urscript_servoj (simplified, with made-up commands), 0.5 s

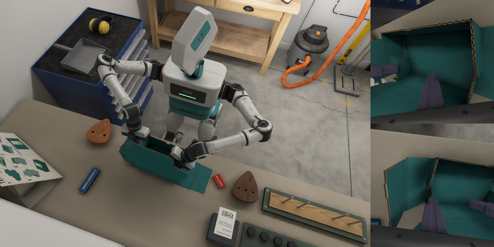R joints 132 34 -117 98 -66 67 -120, 521 -121 74, 31 16 -94, 2 98 18, 0. L joints 111 35 -104 92 -59 50 -127, 541 15 52, 22 -61 -76, 2 79 -62, 0. Torso joints 216. Base. Camera 908 228 1151, -50 -15 -85, -33 94 3
right: servoj([2.2979, 0.5850, -2.0438, 1.7101, -1.1588, 1.1680, -2.0957])
right: rq_move(255)
left: servoj([1.9442, 0.6181, -1.8119, 1.6127, -1.0369, 0.8746, -2.2225])
left: rq_move(255)
set_torso([0.216])
set_base([0.000, 0.000, 0.0000])

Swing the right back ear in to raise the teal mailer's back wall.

right: servoj([2.2717, 0.5762, -2.0594, 1.7066, -1.1688, 1.1544, -2.0966])
left: servoj([1.9754, 0.6052, -1.7824, 1.5791, -1.0113, 0.9333, -2.2203])
set_base([0.000, 0.000, 0.0002])
